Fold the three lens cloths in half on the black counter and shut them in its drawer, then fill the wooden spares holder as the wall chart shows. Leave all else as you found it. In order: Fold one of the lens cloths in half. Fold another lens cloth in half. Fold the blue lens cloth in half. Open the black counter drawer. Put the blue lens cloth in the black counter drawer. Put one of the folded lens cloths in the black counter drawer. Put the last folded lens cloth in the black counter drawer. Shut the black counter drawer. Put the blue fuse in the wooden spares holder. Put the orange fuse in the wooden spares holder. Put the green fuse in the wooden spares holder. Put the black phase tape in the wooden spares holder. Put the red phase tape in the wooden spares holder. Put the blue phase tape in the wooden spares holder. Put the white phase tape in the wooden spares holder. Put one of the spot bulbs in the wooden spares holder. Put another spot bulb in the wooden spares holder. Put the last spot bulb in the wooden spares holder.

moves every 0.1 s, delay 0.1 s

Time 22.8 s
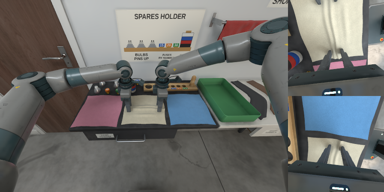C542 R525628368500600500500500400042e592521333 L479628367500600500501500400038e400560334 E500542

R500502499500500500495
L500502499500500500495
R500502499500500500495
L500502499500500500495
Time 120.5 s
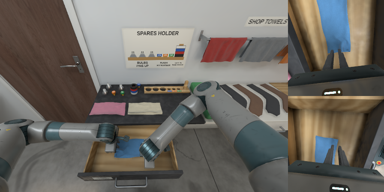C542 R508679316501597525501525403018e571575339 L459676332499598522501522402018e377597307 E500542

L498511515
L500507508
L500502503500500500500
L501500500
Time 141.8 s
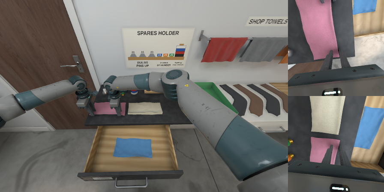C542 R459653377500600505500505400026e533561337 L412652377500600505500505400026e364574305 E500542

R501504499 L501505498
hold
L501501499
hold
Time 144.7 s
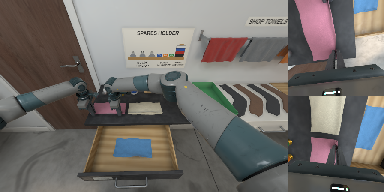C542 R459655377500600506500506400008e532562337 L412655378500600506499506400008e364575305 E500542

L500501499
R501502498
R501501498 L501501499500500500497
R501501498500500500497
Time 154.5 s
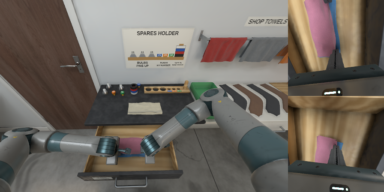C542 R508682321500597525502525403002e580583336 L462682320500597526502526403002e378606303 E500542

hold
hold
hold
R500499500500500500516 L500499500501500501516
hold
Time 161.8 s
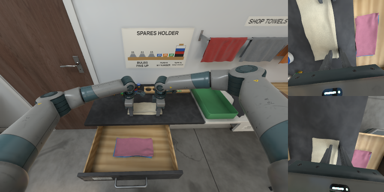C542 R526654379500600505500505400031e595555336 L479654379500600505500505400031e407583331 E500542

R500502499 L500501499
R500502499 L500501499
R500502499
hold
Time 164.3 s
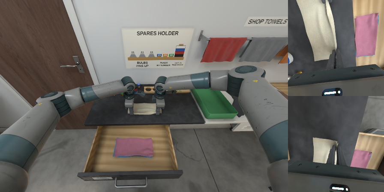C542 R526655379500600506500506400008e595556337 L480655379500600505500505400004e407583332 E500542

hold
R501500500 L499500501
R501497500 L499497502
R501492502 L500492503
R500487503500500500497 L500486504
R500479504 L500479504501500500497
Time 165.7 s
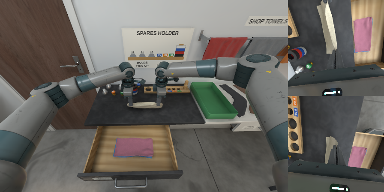C542 R526634382500600505500505400002e596544335 L479634382500600505500505400003e407572334 E500542

R496480496 L497480496
R493489490499499500500 L493489490499500500500
R489494483e495494501 L489494482
R484497474499499500500 L485497473498499500500e479498492
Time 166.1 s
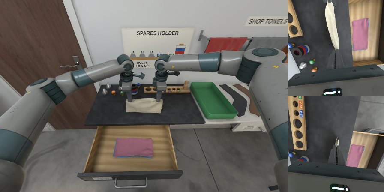C542 R525625381500600504500504400002e596540335 L478625381500600505500505400003e406568335 E500542

R482497468499499500500 L482498467e476500490
R480498463 L480498462498499500500
R480498461498499500500 L480499460
R481499462 L481499461498499500500
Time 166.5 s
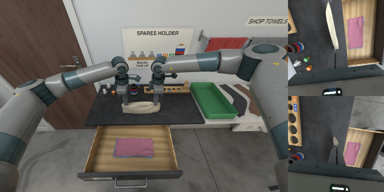C542 R519625372500600504501504400002e595537335 L473625372500600504501504400003e397568331 E500542

R483500464498500500500 L482500464
R485504467498500500500 L484504467498500500500
R486508469 L486509469498500500500
R488513472498500500500 L488513472498500500500
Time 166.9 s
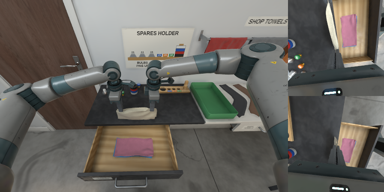C542 R513625360500600502502502400002e593537336 L467625359500600503502503400003e388569326 E500542

R490516475 L490516475498500500500
R492516480 L492516480
R494514483 L493514484
R496511488 L496510488
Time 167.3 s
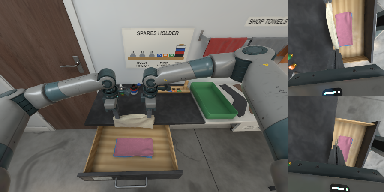C542 R509630352500600500502500400002e590540337 L463630351501600501502501400003e383573322 E500542

R497507491 L498507491
hold
hold
hold
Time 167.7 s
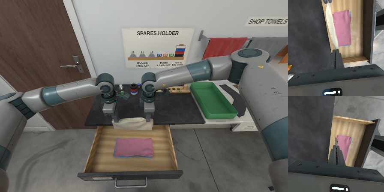C542 R508633348500600500502500400002e589542338 L461634348501600501502501400003e381575321 E500542

hold
hold
hold
hold
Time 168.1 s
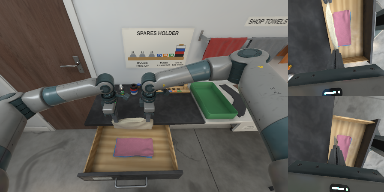C542 R508633348500600500502500400002e588542338 L461634348501600501502501400003e381575320 E500542

hold
hold
hold
hold
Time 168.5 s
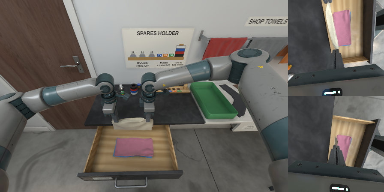C542 R508633348500600500502500400002e588542338 L461634348501600501502501400003e381575320 E500542

hold
hold
hold
hold
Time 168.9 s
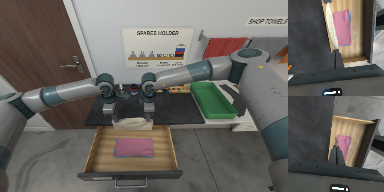C542 R508633348500600500502500400002e588542338 L461634348501600501502501400003e381575320 E500542

hold
hold
hold
hold
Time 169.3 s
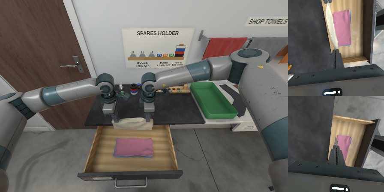C542 R508633348500600500502500400002e588542338 L461634348501600501502501400003e381575320 E500542

R501501499 L500500499
R501502499 L500502499
R501505499 L500505499
R501508499 L500507499
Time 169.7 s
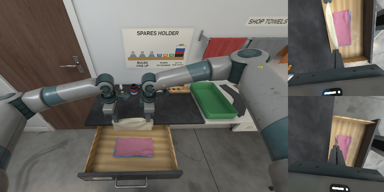C542 R508634348500600500502500400002e588542338 L461634348501600501502501400003e381575320 E500542

R501512499e498506501 L501511499
R501514498 L501514498
R500517498 L501517498499500501500
R500520498 L500519498
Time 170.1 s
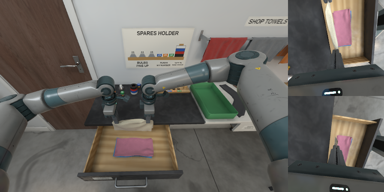C542 R508637348500600500502500400002e588544338 L461638348500600501502501400003e381577320 E500542

R501522499 L500521499
R501523499 L500522498
R501523498 L501522498
R501522498 L501522498
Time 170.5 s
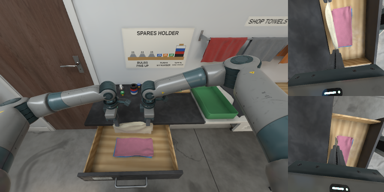C542 R508645348500600500502500400002e587548339 L461645348500600499502499400003e382581319 E500542

R501521498 L501521498
R501521498 L500521498
R501520498 L500520497501500500500
R501520496502499500500 L500520496502500500500
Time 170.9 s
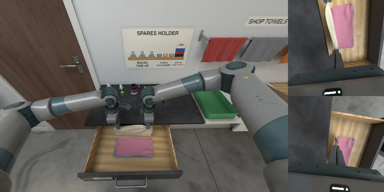C542 R508652348500600500502500400002e586554339 L461652347500600500502500400003e382585318 E500542

R501519492503500501500 L501519492503500500500e498509495
R501519488505500501500 L501518488505500500500
R501518484505500500500 L501517484505500500500
R501517484506500500500e496510500 L501516483506500500500
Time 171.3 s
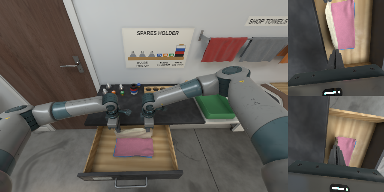C542 R508659346500600503502503400002e586558339 L461659345500600503502503400003e381588316 E500542

R500516483506500500500 L500516483506500500500
R500515483506500500500 L501516483506500500500
R501515483507500500500 L501515484507500500500
R501514483507500500500 L501514483507500500500
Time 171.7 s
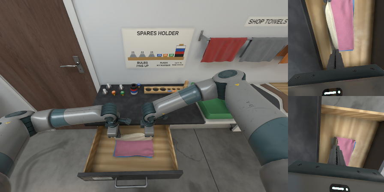C542 R508666341500600510502510400002e585562339 L461665340500600510502510401003e380592312 E500542

R501514483507500500500 L501514483507500500500
R501514483507500500500 L501514482507500500500
R501514482507500501500 L501513482507500500500
R501514482506500501500 L501513482506500500500
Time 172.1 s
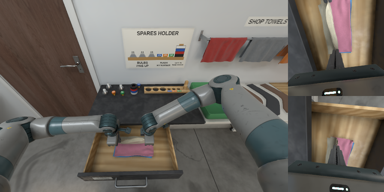C542 R508671335500598518502518402002e583568338 L461671335500598518502518402003e379597309 E500542

R501513482506500500500 L501513483506500500500
R501513482506500500500 L501513482506500501500
R501512482506500500500 L500512482506500501500
R501512482506500500500 L501511482506500500500
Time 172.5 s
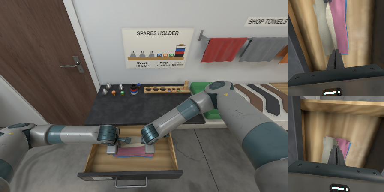C542 R508676330499597525502525403002e581575338 L461675329499597525502525403003e378602305 E500542

R501510484505500500500e490516497 L501510484505500500500
R501509486505500500500 L501509486504500500500
R501507488 L501507488503500500500
R500505491503500500500 L501505490503500500500
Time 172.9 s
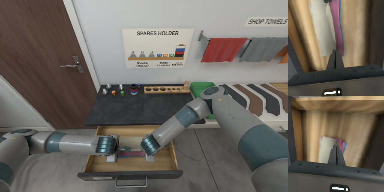C542 R509680324499595531502531405002e579581337 L462679324499595531502531405003e378607301 E500542

R500503493 L500503493
R501502495 L500502495
R501501497501500500500
hold
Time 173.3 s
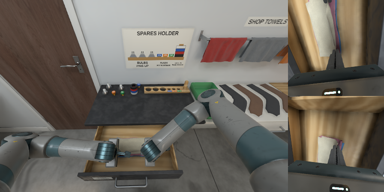C542 R508681322499594533502533406002e577584336 L462681321499594533502533406003e378609299 E500542

hold
hold
R501499499500500500511 L501499499501500500510
hold
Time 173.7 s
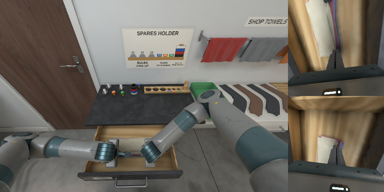C542 R508681322499594534502534406002e577584336 L461681321499594533502533406003e378609299 E500542

hold
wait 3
R500499499
R500499497 L500499497
R500499495 L500499495
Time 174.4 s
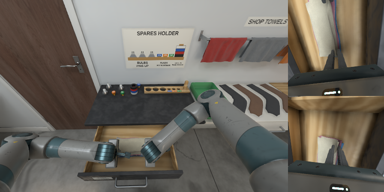C542 R509681321499594534502534406013e577584336 L462681321500594534502534406013e378610299 E500542

R501499492 L500499492
R501499491 L501499491
R501498490 L501498490
R501498490 L501498490
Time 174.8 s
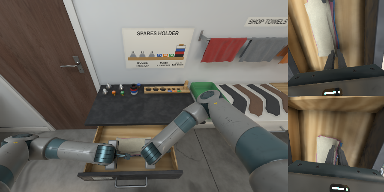C542 R509681320499594534502534406013e577585336 L461681319500594534502534406013e378610298 E500542

R501497490 L501497490
R501497490 L501496490
R501495491 L501495491
R501495492 L501495492
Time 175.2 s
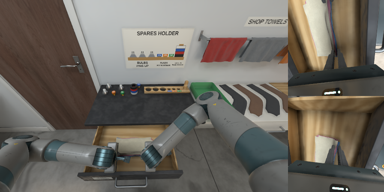C542 R509681316499594534502534406013e576586335 L462680316500594534502534406013e378611297 E500542

R500495493 L501496493
L500497495
L500498497e501497504
Le501497504
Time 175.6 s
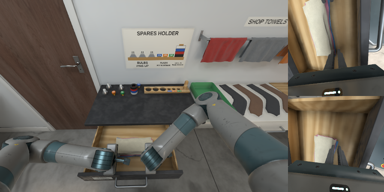C542 R509679314499594534502534406013e575587335 L462679313500594534502534406013e378612297 E500542

R501499499
hold
hold
R501497499500500500540 L501497500499500501521
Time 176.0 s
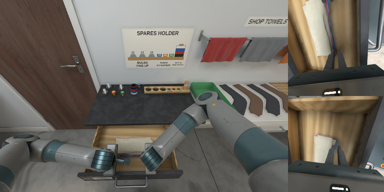C542 R509679314499594534502534406013e575587335 L462679313500594534502534406013e378611298 E500542

R501494500499500500540e501492502 L501495500
R501490500499500500540e502488504 L501491501498500500500
R502485501498500500518 L502488502497500500500
R503479501497500500500 L503483502496500500500
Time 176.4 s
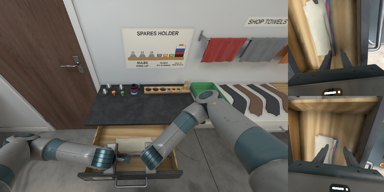C542 R509677314499594533502533406070e575585336 L462678314499595532502532405034e379610299 E500542

R505474501495500500500 L504479502495500500500
R507469502494500500500 L506475501493500500500
R510466502494500500500 L507474500492500500500
R512465503494500500500e523462505 L508474499491501500500
